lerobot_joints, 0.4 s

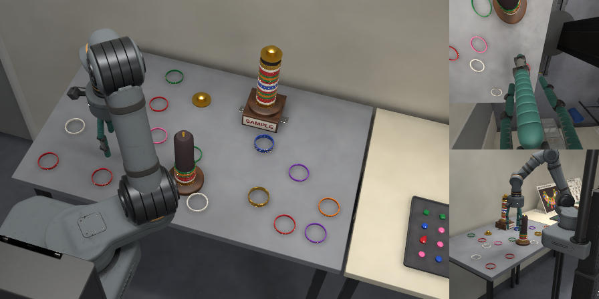R joints 45 -85 17 121 -14 49 70, 399 76 180, 0 -1 -100, -68 -73 1, 76. Torso joints 782. Base. Camera -396 -417 1388, 57 15 -81, 29 -96 3
{"j1.pos": 45.1, "j2.pos": -84.9, "j3.pos": 16.7, "j4.pos": 121.3, "j5.pos": -13.5, "j6.pos": 49.5, "j7.pos": 69.9, "grip.pos": 59, "t1.pos": 782.0, "forward.pos": 0.0, "left.pos": 0.0, "turn_left.pos": 0.0}

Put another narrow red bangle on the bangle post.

{"j1.pos": 42.0, "j2.pos": -90.3, "j3.pos": 30.8, "j4.pos": 122.4, "j5.pos": -7.8, "j6.pos": 30.9, "j7.pos": 83.0, "grip.pos": 59, "t1.pos": 782.1, "forward.pos": 0.0, "left.pos": -0.2, "turn_left.pos": 0.0}
